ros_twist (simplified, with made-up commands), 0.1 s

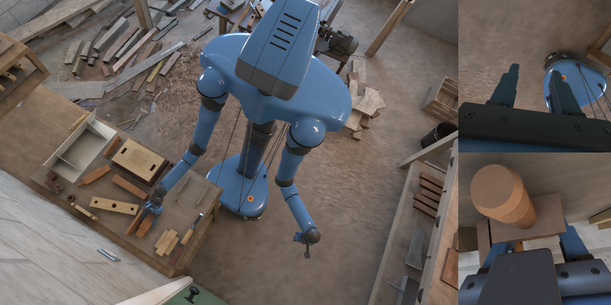R 662 -311 834, 77 0 -64, 0 100 0, 64. L 320 501 875, 1 0 -100, 24 -97 0, 45. Base. Camera 675 148 2443, -37 -15 -92, -49 87 5

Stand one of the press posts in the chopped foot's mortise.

right_twist: {linear: {x: 0.001, y: 0.001, z: -0.003}, angular: {x: 0.00, y: 0.00, z: 0.00}}
right_gripper: {position: 0.025}
left_twist: {linear: {x: 0.000, y: 0.000, z: 0.000}, angular: {x: 0.00, y: 0.00, z: 0.00}}
left_gripper: {position: 0.045}
cmd_vel: {linear: {x: 0.000, y: 0.000}, angular: {z: 0.00}}
